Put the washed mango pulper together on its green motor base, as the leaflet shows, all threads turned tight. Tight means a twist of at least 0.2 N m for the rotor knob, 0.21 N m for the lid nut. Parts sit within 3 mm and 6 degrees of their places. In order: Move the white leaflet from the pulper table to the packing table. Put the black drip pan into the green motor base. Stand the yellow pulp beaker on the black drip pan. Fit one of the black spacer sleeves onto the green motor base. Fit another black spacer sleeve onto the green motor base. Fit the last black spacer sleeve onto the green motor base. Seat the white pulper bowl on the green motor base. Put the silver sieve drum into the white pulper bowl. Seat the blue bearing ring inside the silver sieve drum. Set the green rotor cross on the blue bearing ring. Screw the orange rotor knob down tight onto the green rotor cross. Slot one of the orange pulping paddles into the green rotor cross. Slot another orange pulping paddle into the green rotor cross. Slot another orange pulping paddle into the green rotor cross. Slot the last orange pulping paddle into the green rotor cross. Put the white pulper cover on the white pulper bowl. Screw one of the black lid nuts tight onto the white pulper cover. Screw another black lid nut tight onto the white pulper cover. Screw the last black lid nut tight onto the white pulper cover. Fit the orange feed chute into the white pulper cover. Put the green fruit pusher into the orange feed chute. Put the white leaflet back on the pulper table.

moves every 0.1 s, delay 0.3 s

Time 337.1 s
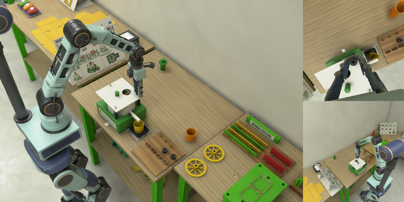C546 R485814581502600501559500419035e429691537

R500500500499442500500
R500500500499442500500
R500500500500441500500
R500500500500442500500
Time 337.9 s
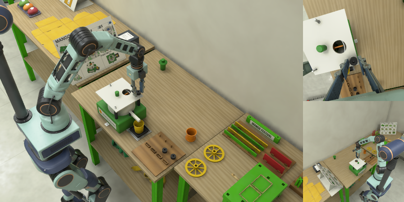C546 R485814581501600501568499573035e437694526

R500500500500465500500
R500500500500487500465
R500500500500497500500
hold
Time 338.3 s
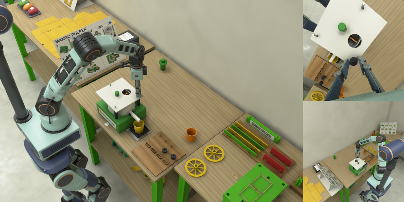C546 R485814581502600500488500599035e441696521

hold
hold
hold
hold
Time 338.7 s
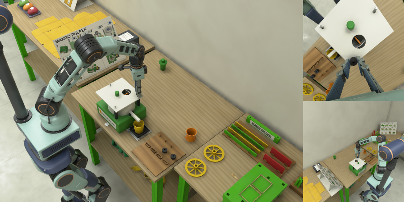C546 R485814581502600501476500597027e442696520

hold
R500501500500525500500
R500501500501549500500
R500501500501558500500
R500501500501558500500
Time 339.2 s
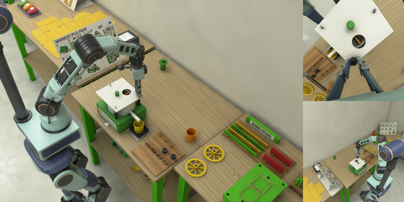C546 R485814581502600501476500597026e442696520

R500501500501559500500e492496510
R500501499501559500500
R500501499501559500500
R500501499501558500500
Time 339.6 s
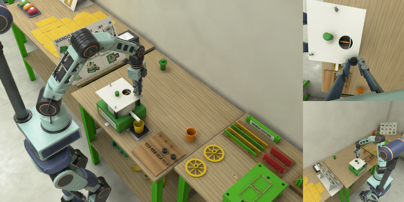C546 R485814581502600500553499585026e437694526

R500501499501559500500
R500501499501559500500
R500501499501559500500
R500501499500559500500
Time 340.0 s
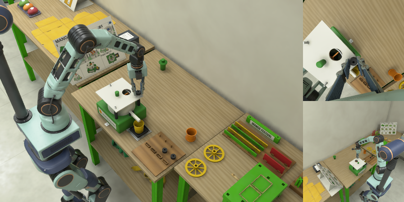C546 R485814581501600500599499513026e434692531

R500501500500558500500
R500501500500559500500
R500501500501559500500
R500501499501559500500
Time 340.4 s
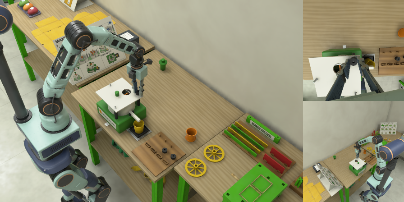C546 R485814581501600501573500431026e430691536

R500500500501558500500
R500500500501559500500
R500500500501558500500
R500500500502558500500
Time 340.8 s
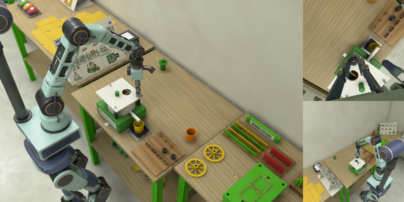C546 R485814581502600500493500400026e427691541

R500500500502559500500e495500506
R500500500501559499500
R500500500501559499500
R500500500501558499500
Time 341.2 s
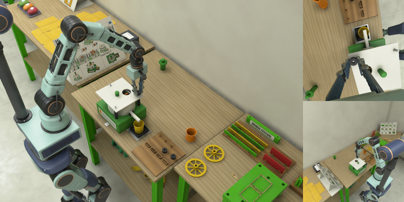C546 R485814581501600500419501442026e424691546

R500500500501558500500
R500500500500555500500
R501500500500535500500
R501500500500514500510
